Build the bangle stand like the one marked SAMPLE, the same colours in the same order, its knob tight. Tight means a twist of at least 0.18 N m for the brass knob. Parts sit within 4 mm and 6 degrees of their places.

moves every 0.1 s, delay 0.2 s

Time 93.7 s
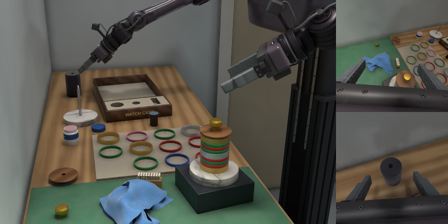C522 R414618662424565505507500600088e532546690 L531568463418554519523501597110e646563480

hold
hold
R497503500
R492509501
R486515501
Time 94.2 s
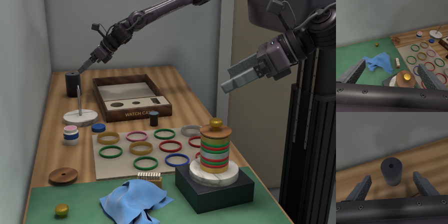C522 R413618661424565505507500600088e532546690 L531568463418554519523501597110e646563480

R481520501
R480522500
R481520500
R485516501
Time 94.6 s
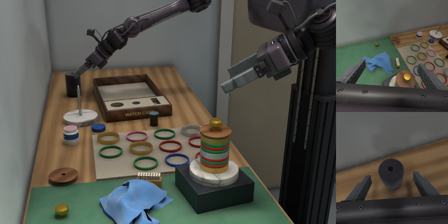C522 R407625662424565505507500600088e528554683 L531568463418554519523501597110e646563480

R489513501
R492511501
R494508501
R497504501
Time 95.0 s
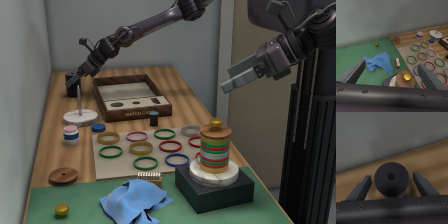C522 R399633662424565505507500600088e522559674 L531568463418554519523501597110e646563480

hold
hold
R501499500500500500467
R501499500
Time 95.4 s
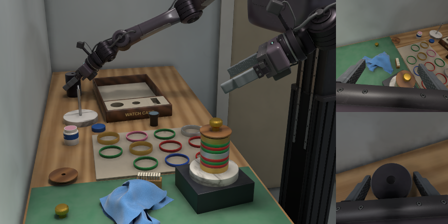C522 R397636662424565505507500600088e520561670 L531568463418554519523501597110e646563480

hold
hold
hold
hold
hold
